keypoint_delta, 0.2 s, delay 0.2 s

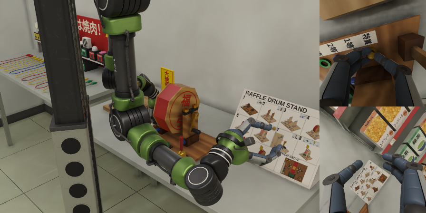R 275 485 812, 92 4 39, 24 71 -66, 42, tips 0 -30 145, 12 29 147, -12 29 147. L -35 863 1652, 5 100 -4, 91 -3 40, 6, tips 0 11 145, 12 -12 146, -12 -11 146. Base. Camera 905, -1 43 90, 100 3 0

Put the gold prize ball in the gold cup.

R500500500501503497499497503t500500500i500500500m500501500 L501503500495501498505501503t500495498i500504498m500506498 B500500500
